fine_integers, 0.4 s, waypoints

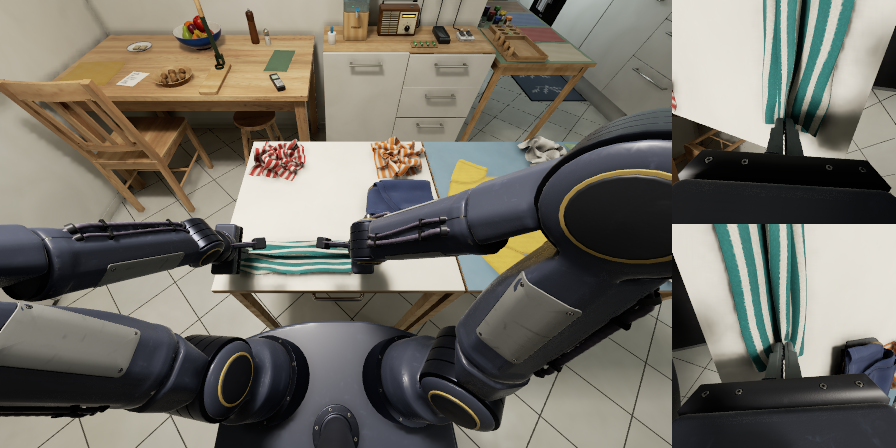R 344 -59 855, 38 0 -93, 93 0 38, 2. L 343 247 854, 38 0 -93, -93 0 -38, 2. Base. Head 0 56. Camera 42 1 1441, 56 0 -83, 0 -100 0
34379,-5868,85454,20076,20094,3982,223,34262,24744,85386,-20100,20088,-3934,231,0,0,0,-13,9790

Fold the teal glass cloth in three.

33891,-5900,85488,20625,20569,3115,2023,33750,24822,85476,-20616,20620,-3096,2031,-22,-3,-3,-15,9790
